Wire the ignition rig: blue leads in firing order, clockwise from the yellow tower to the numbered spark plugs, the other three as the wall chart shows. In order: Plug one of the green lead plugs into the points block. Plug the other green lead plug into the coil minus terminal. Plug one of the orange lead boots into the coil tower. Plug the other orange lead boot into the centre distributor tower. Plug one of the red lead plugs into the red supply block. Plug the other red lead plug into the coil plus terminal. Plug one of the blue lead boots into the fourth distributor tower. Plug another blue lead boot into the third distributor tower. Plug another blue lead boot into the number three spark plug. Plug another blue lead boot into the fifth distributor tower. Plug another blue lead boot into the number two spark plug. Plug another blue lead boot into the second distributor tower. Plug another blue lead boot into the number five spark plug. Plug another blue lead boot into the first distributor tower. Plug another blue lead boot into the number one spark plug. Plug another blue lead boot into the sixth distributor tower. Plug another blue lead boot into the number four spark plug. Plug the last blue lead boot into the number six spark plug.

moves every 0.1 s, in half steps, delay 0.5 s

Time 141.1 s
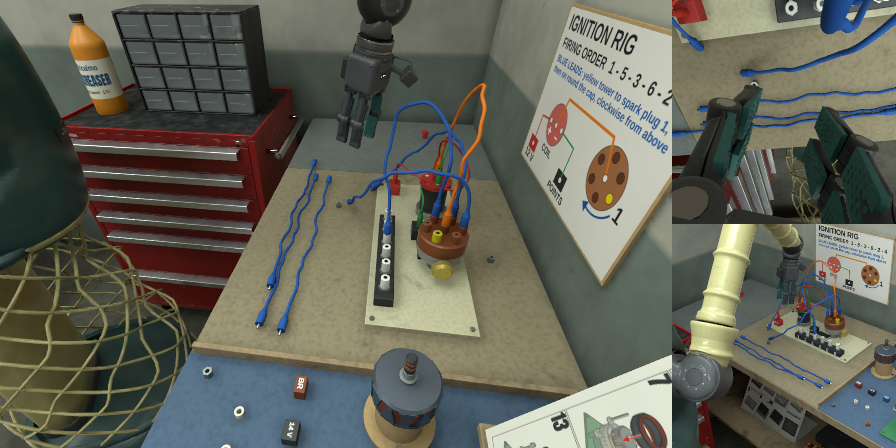C537 R508568419484598509445499417048e422443384

R497532531508536506503
R497534531510536504500
R496536533508536503500
R496536533507536501500
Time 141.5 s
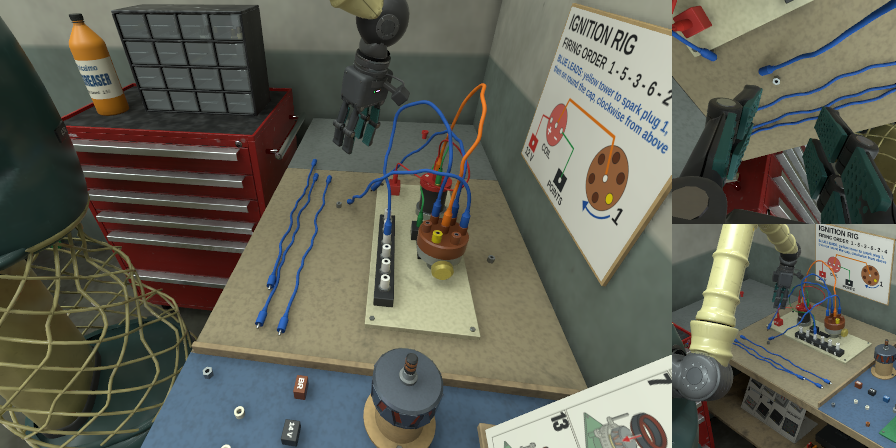C537 R507575427483597518424499435048e425446388

R496540533508536500500
R497546531510536501500
R500550531510536501500
R499556533508534500500
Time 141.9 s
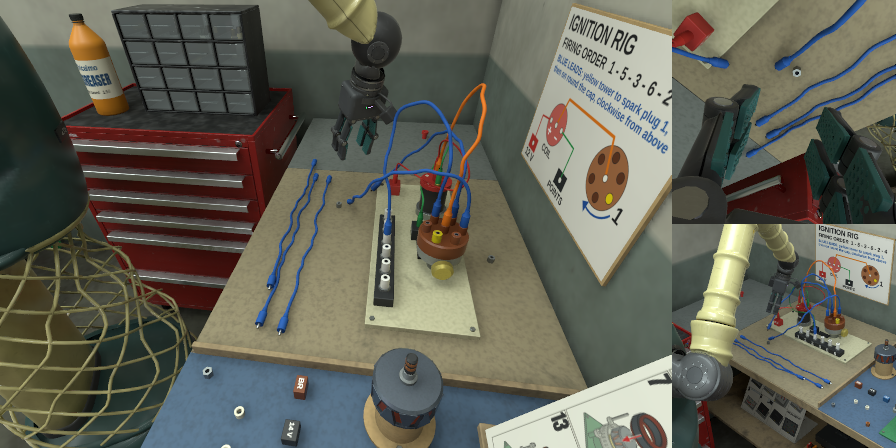C537 R506582434485595529410499457051e427449390

R496558530507530499500
R499546518504520499500
R500528508503510500500
R499512504
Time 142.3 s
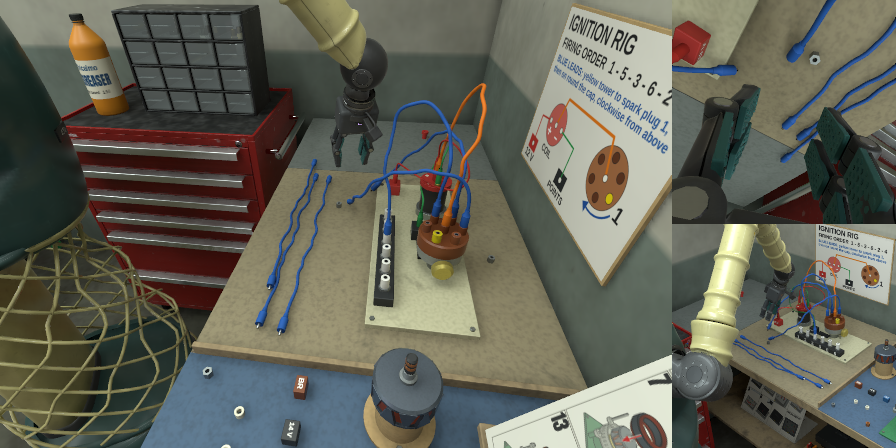C537 R506592441493593537401499483051e430452392

R499502501
hold
hold
R500498500500500500470
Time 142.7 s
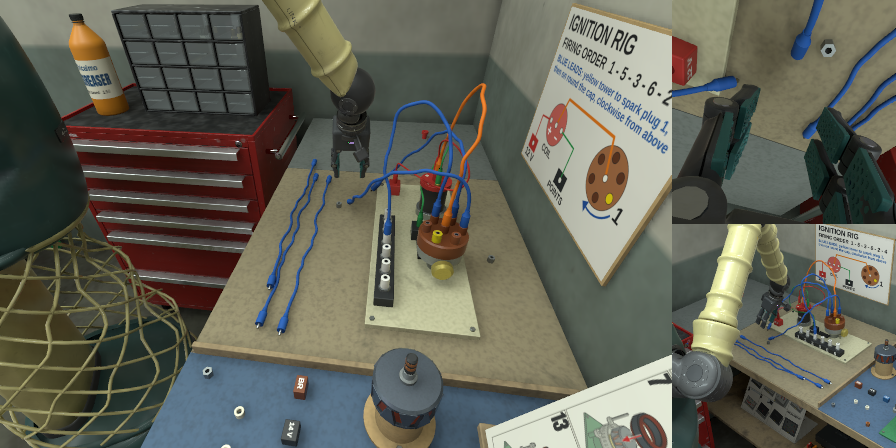C537 R506603446500591542400499502051e435457392

hold
hold
hold
R500500500
hold
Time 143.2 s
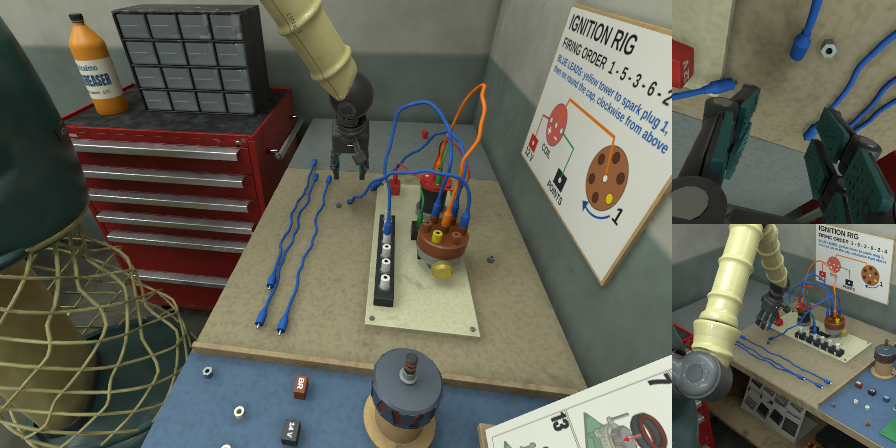C537 R506603447501591542400499503051e436458392

R501506499503500500500
R501522496507498499500
R503538489510498499500
R503548483513498499500
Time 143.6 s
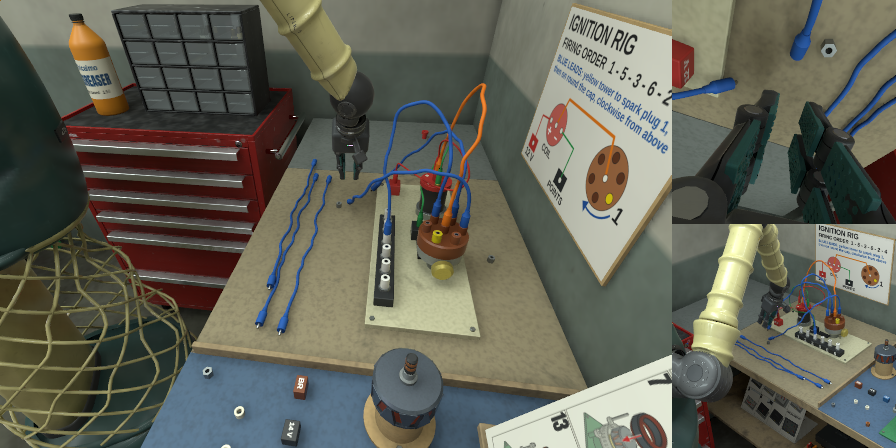C537 R506603447500591542400499503021e435458392

R503544483511498497500
R500534486
R499522487
R499520490
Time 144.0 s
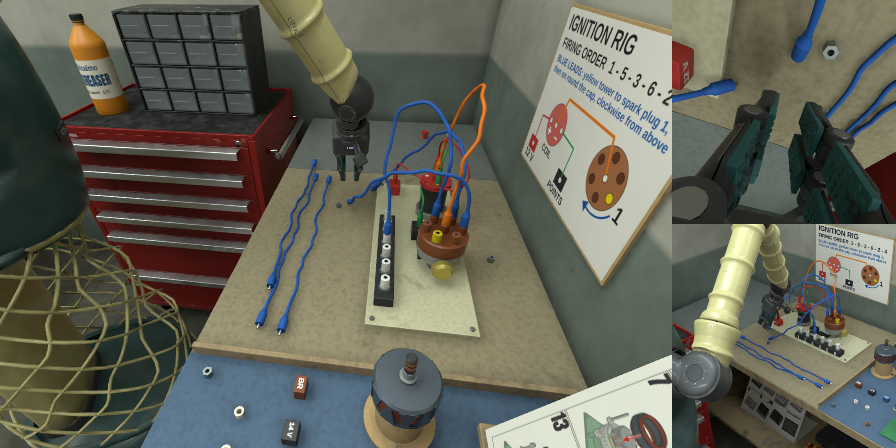C537 R506604447501590543400500503021e438460389

R499516490
hold
R500502497
R499498501500500500479
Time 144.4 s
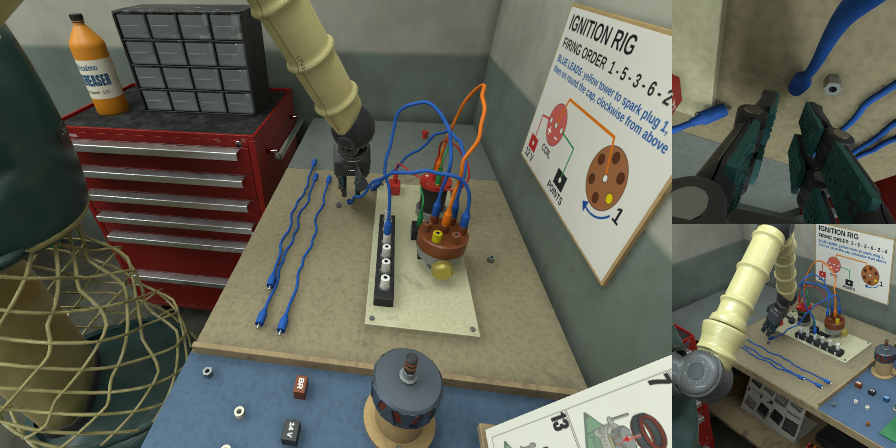C537 R507614443501586550400501501021e446467377

hold
hold
hold
R500500500
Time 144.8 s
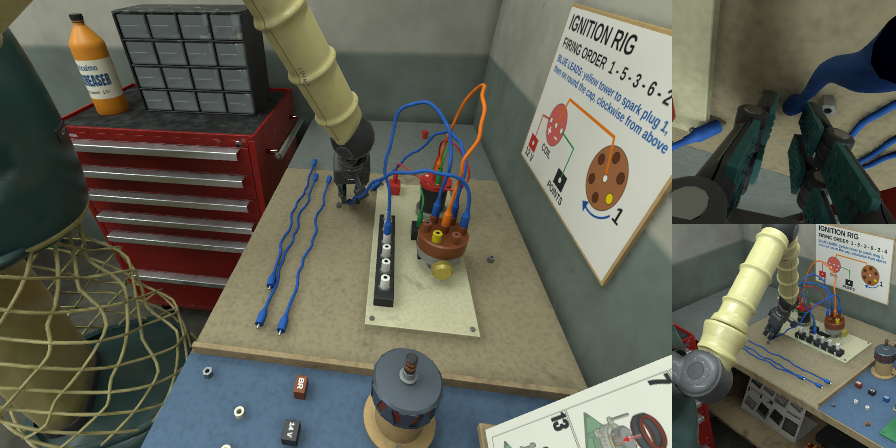C537 R507618441501586550400501501021e448469374

hold
hold
hold
hold
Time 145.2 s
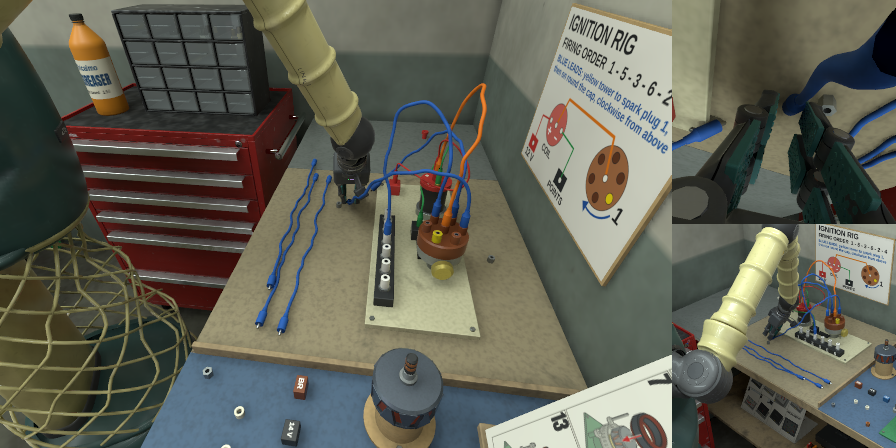C537 R507618441501586550400501501021e448469374

hold
R500480506500498500500
R500458508497496500500
R500438500492490500500
R499432490484480499500
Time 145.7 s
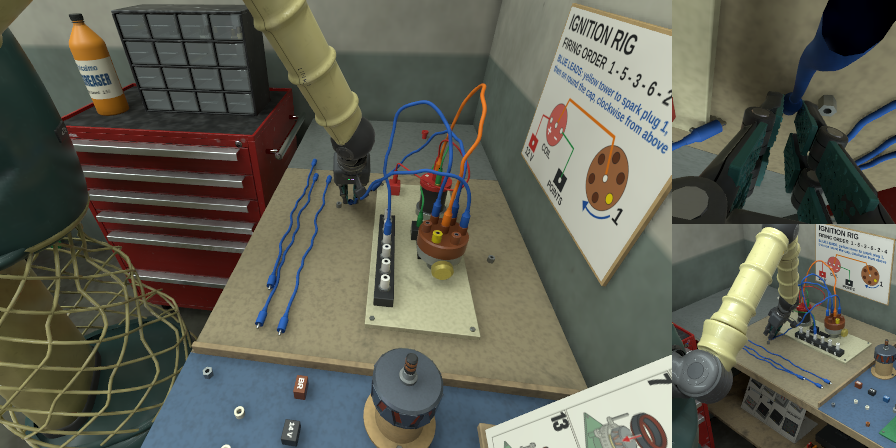C537 R507618441501586550400501501014e448470374

R501442482479474499500
R506458475477472497500
R507472470477472497500
R506478469477472497500
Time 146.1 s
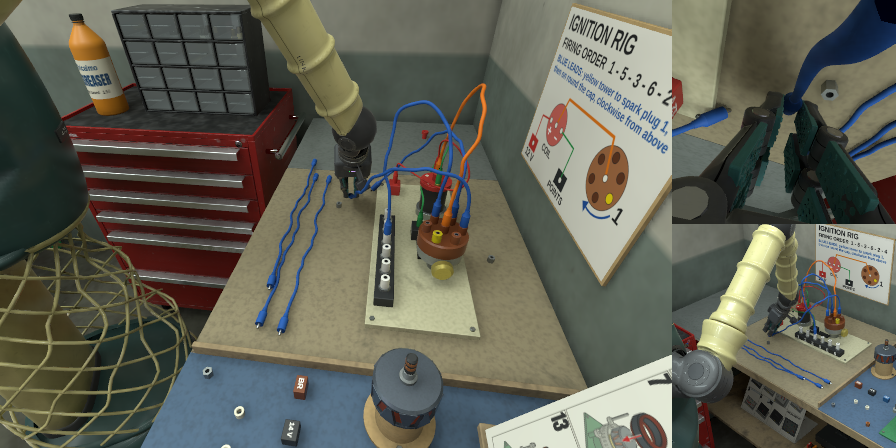C537 R507612441500587549400501499014e445466376

R504482470477470494500
R504482470477470492500
R506482469477470492500
R504482470479472490500
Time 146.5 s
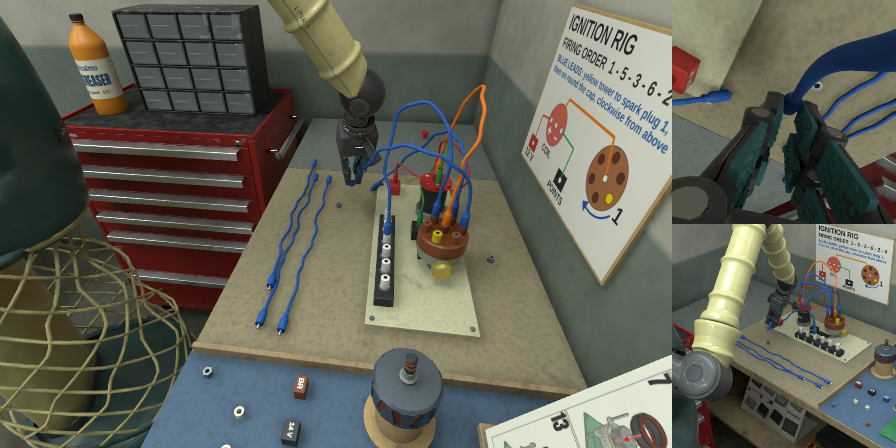C537 R507601437494593536402502480014e436458389

R506482472479472490500
R506482472480472489500
R506482472482470487500
R507482470482470487500
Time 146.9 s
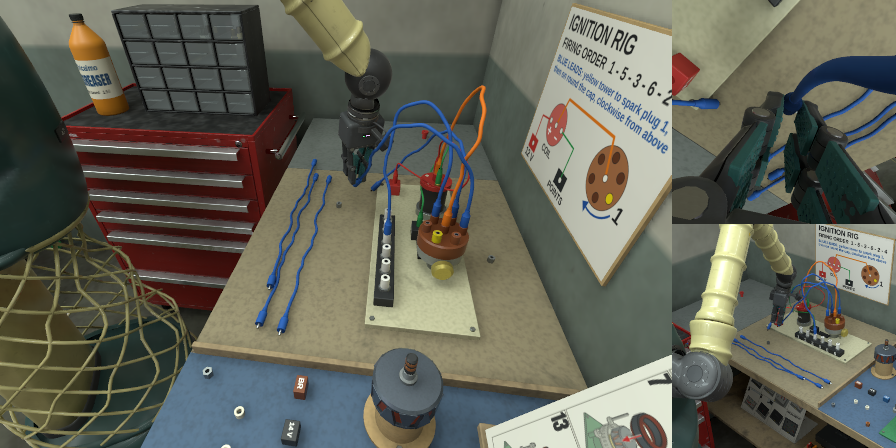C537 R508597430493598519409501459014e431455398

R507480470482472484500
R506480472483472483500
R504480473484472484500
R504480470486472483500
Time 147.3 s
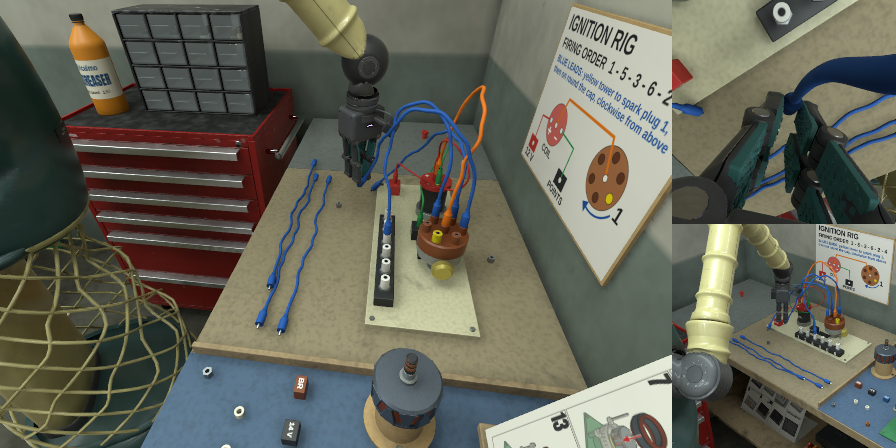C537 R510593424499600503419501441014e425453406

R507480470487472482500
R507482470487472482500
R510482470487472482500
R513488470489472480500
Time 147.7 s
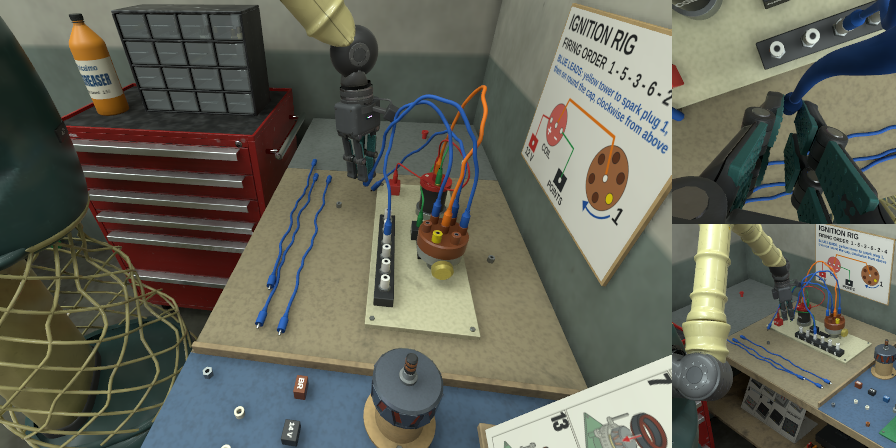C537 R511589418511599492434501425013e419450410

R524500467491472480500
R534510469493476482500
R530522479494486489500
R517528491497494494500
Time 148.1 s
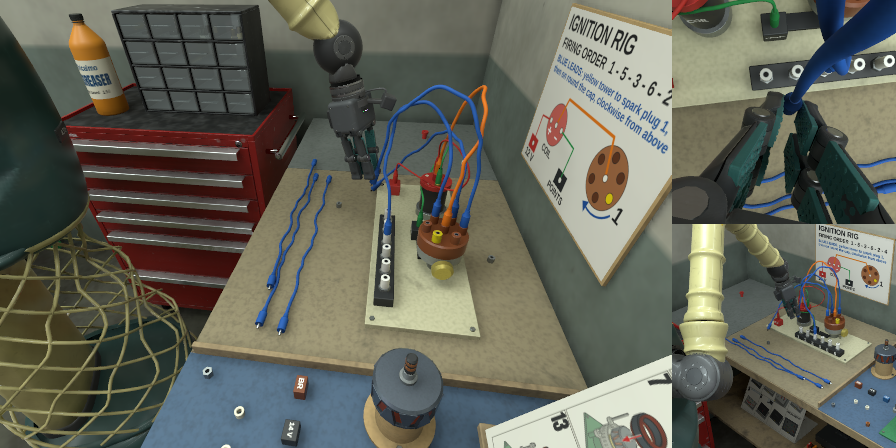C537 R513585411526596486452501413013e413446412

R506518500
hold
hold
hold
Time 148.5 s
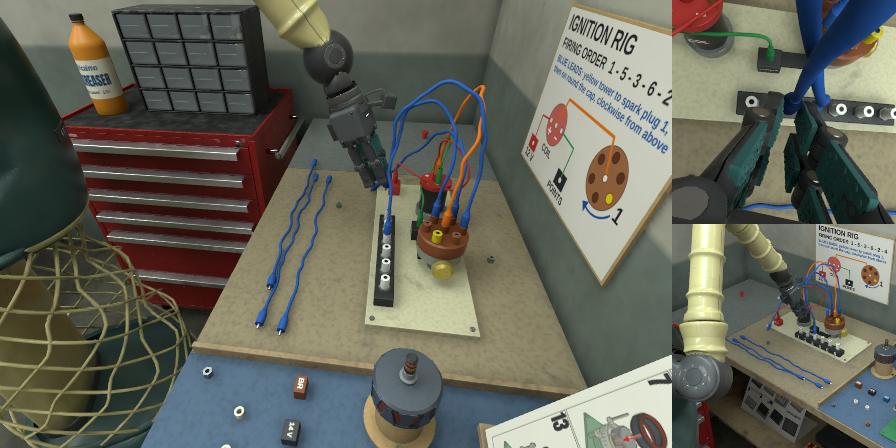C537 R519585405541590487469501405013e412445411

hold
hold
hold
R499518499501500499500
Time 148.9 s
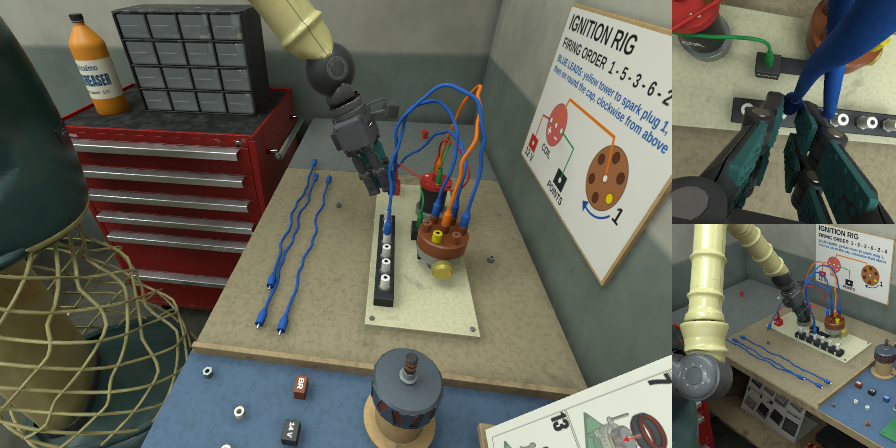C537 R520589404543589487470500405013e415448412

R499538499504500496500
R500552500504500493500
R499554499503500494500
R497544500503500497500
R500534500
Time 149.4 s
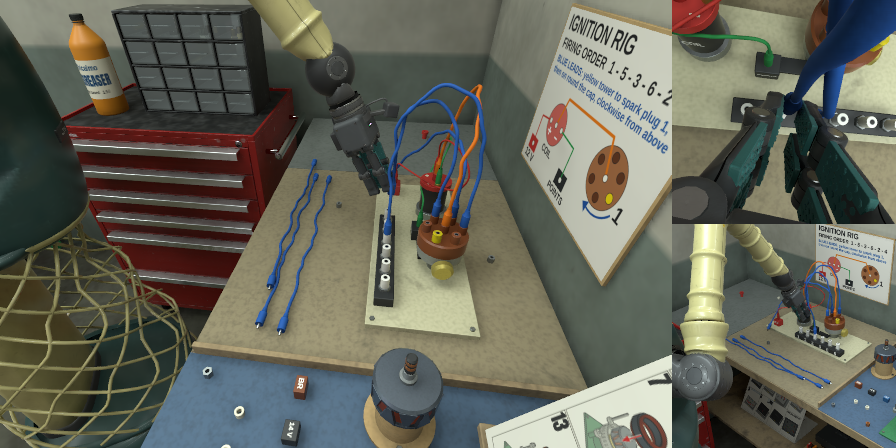C537 R520589404543590487470500405013e415448412

R500524500
R500520500
R500518500
R500524500
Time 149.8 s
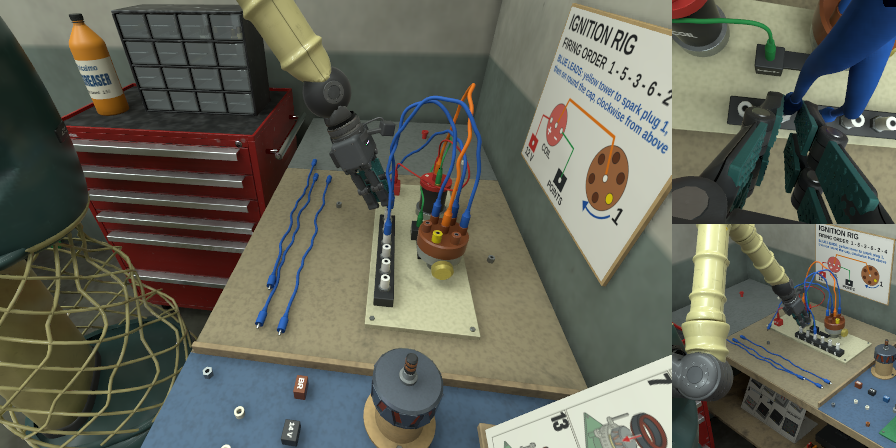C537 R520599404546588489470504405013e420453414

R503528500
R503530500
R503524500
R503524500501498504500
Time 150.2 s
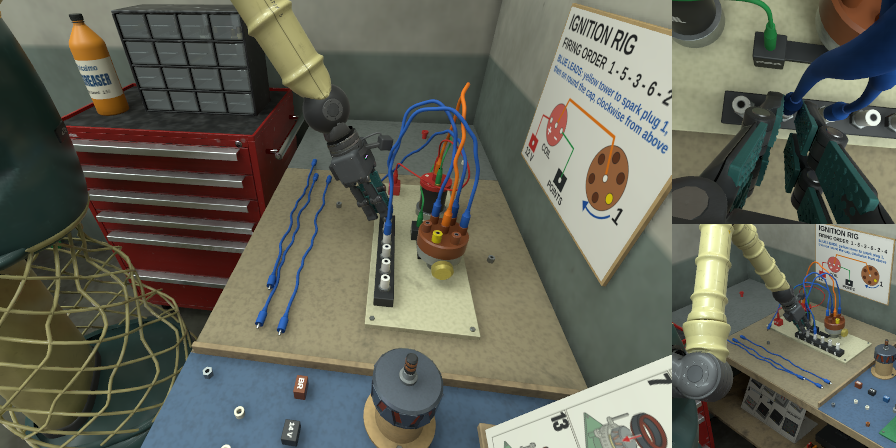C537 R520604404546588490470505405013e423456415

hold
hold
R501510501
R500500500
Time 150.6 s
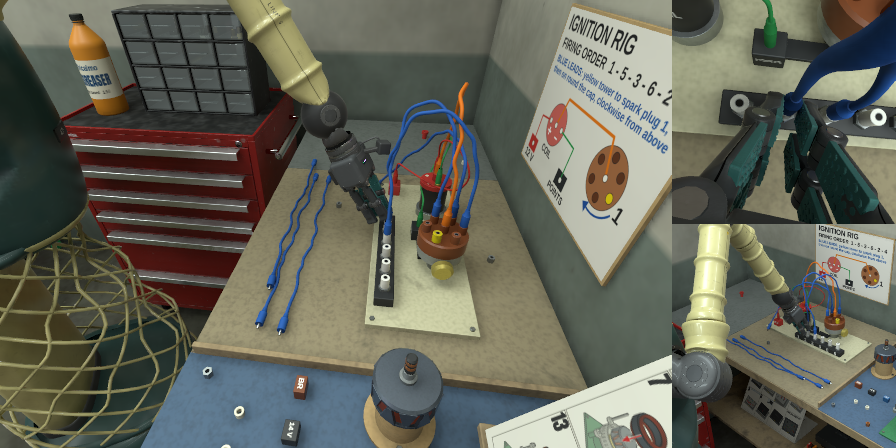C537 R520606404548587489470505405013e424458417

R500498500
hold
hold
R499498501500500500510
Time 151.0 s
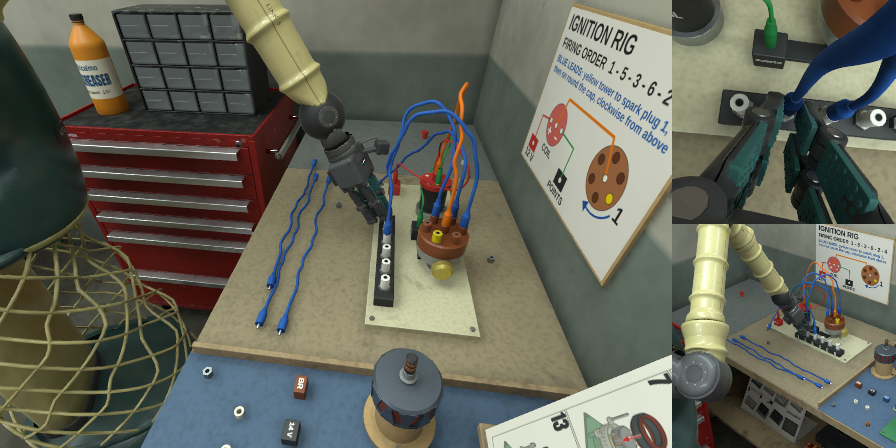C537 R520607404549587489471505405013e424458418

R499498501500500500506
hold
R500500500
R494494503
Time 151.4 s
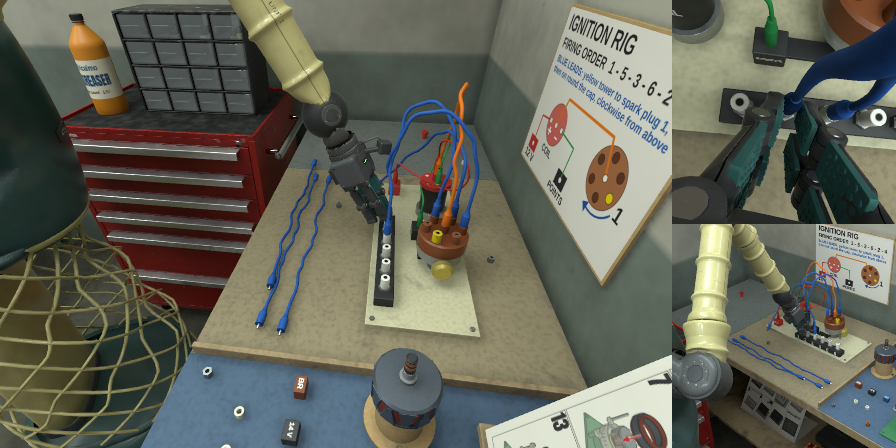C537 R520606404546588490471505404013e424457415

R479482507
R460466509497498503500
R445456507494494506500
R442462499489486511500
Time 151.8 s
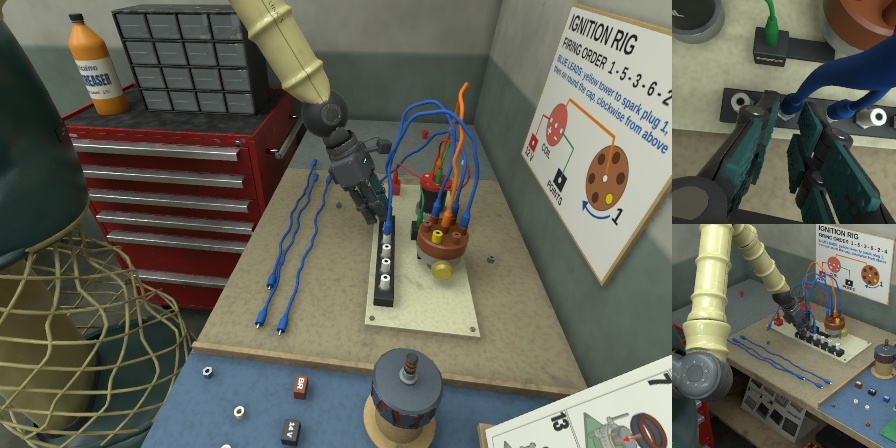C537 R520606404547588490471505405019e424457415

R449476486483480517500
R460486475480476520500
R467492470480476520500
R470496468479476521500
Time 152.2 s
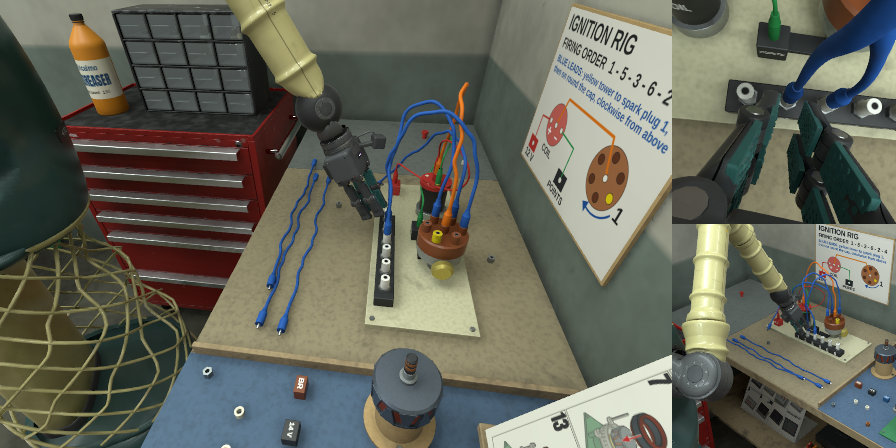C537 R515603405546588490471504404019e420453416

R474496466479476521500e507492473
R479496468482476521503e508492469
R479498468482476521500e507494476
R477500469480476523507e508498480
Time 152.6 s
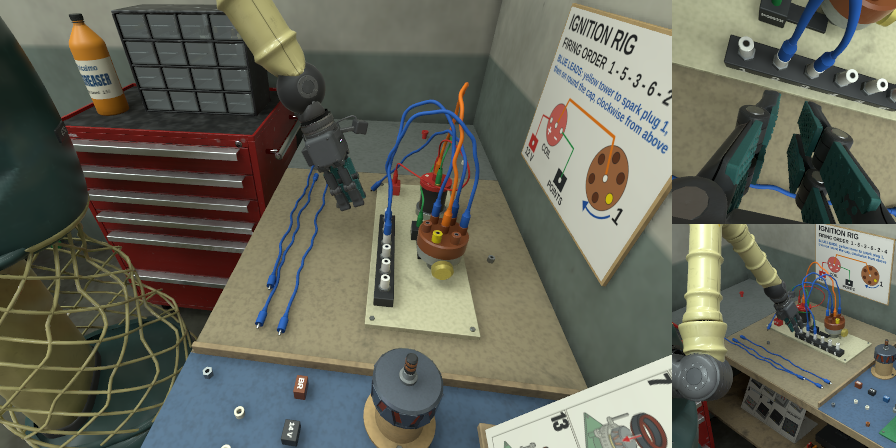C537 R504596402538591485485491402019e412446414

R477498472480476523500e510498482
R479500470483476523503e510500484
R480500469483476523500e511502486
R482500470483478523504
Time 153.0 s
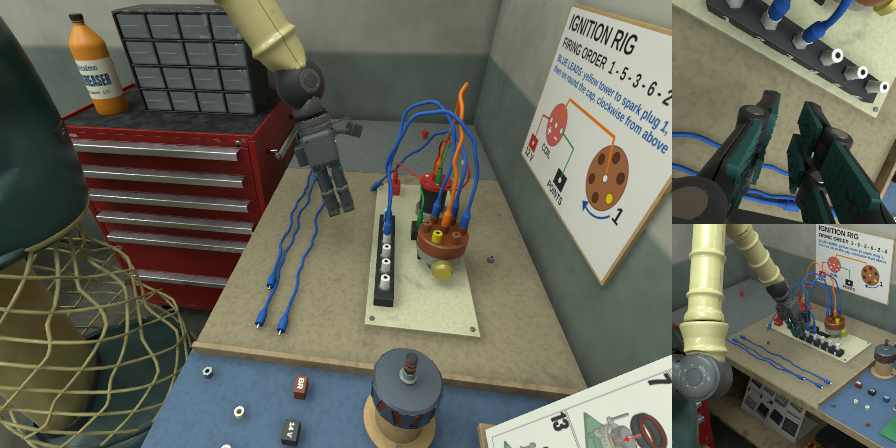C537 R499595395528593478505475403020e413444409

R482500473483478523500
R482500473483476523503
R483500472483476525500
R484500470483478525504
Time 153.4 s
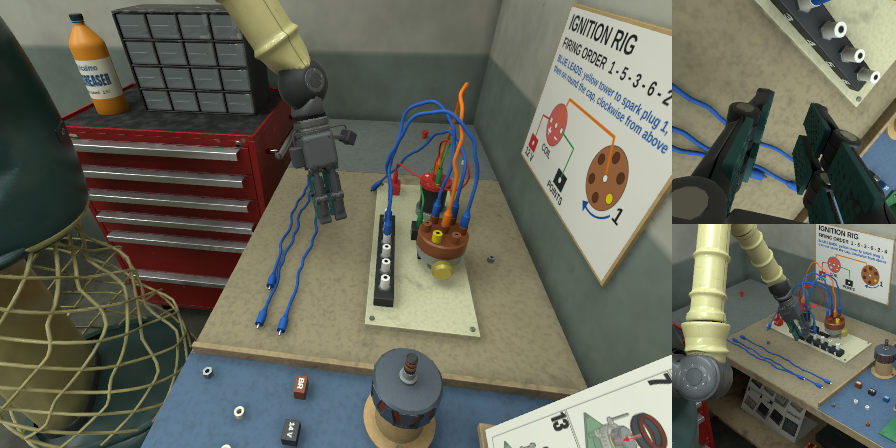C537 R494595389518593469528465410030e414443405

R484502470484478524500
R482502470483478523503
R482502470482478524500
R483502469483478525504
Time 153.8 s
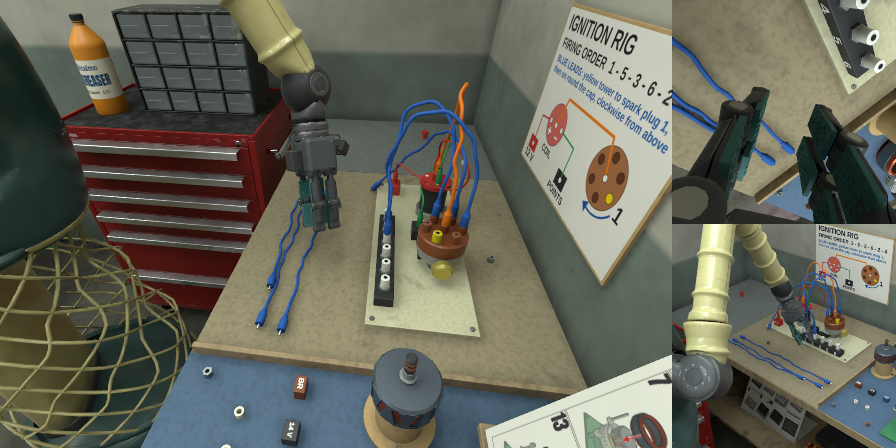C537 R490596382508591460549461422038e417444402

R484502467483478525500
R482504465483478525500
R480504466483478525500
R482502468483478525500
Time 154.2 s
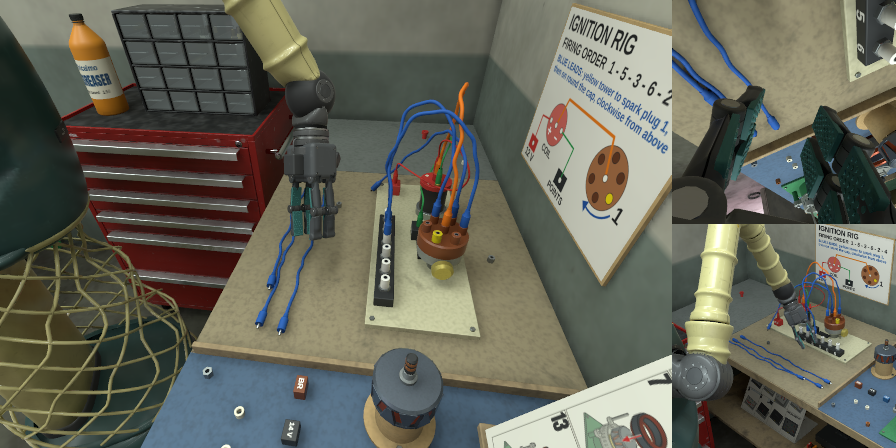C537 R487596375500586450568463437045e420446401

R483504466483480525500
R483508466483480525500
R484510465483480525500
R483516463484480527500e525530508
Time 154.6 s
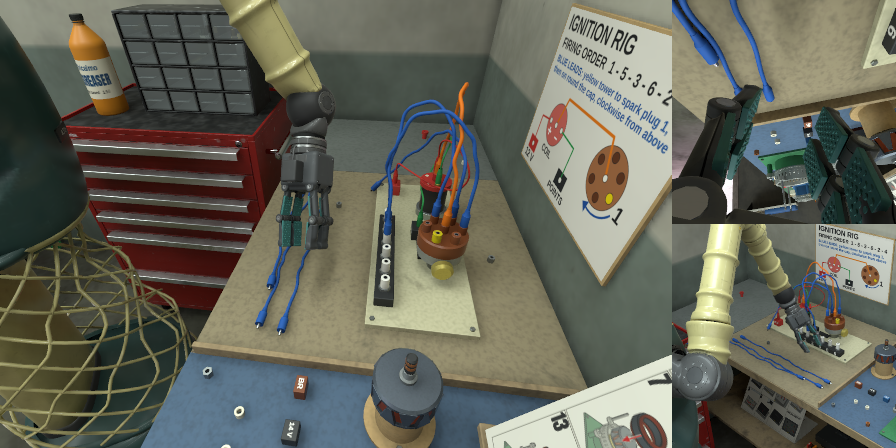C537 R483597368493579439584471454049e423449401

R483528458484482527500e533538507
R487536462489486520500e533540510
R493534473493492510500e525534511
R496520487
